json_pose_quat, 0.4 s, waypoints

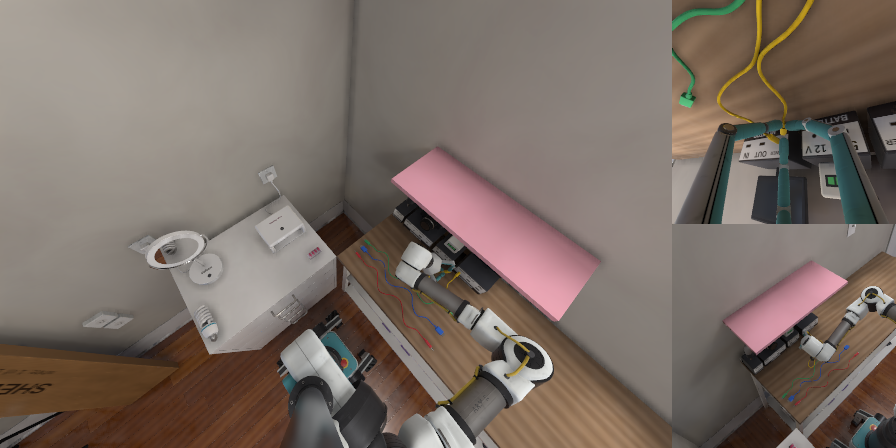R 657 -51 798, 50 -41 -76, 82 51 26, 15, tips 0 -9 199, 6 5 199, -21 12 200. Base. Camera 128 45 1760, 30 36 -89, 76 -65 0
{"arm": {"position": [0.657, -0.051, 0.798], "rotation": [0.341, 0.490, 0.801, -0.046], "gripper": 0.015, "thumb": [0.000, -0.009, 0.199], "index": [0.006, 0.005, 0.199], "middle": [-0.021, 0.012, 0.200]}, "base": [0.000, 0.000, 0.000]}

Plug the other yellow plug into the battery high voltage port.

{"arm": {"position": [0.642, -0.071, 0.841], "rotation": [0.342, 0.327, 0.881, 0.023], "gripper": 0.000, "thumb": [0.000, -0.005, 0.198], "index": [0.002, -0.001, 0.196], "middle": [-0.021, 0.012, 0.199]}}
